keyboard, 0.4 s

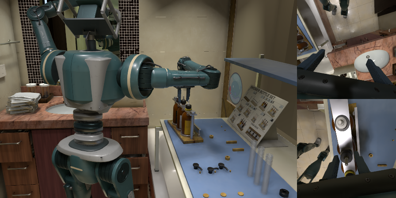R 202 400 1367, 0 100 0, 96 0 29, 40. L -308 47 1436, 0 100 0, -90 0 43, 110. Base. Camera 1462, 0 28 96, 100 0 0

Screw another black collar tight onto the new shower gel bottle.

R> q47
